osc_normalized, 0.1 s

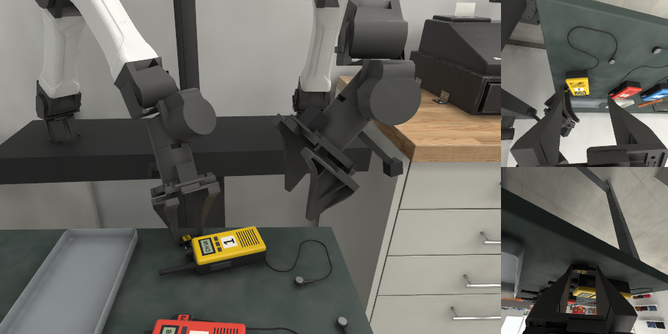R 397 9 14, 48 23 -85, -41 91 1, 38. L 448 190 109, 10 -65 -75, 98 20 -4, 75. Camera 885 62 393, -88 10 -46, 10 99 2

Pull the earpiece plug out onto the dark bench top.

[-0.007, 0.009, 0.002, 0.006, 0.001, 0.001, -0.38, 0.000, 0.000, 0.000, 0.000, 0.000, 0.000, -0.99]
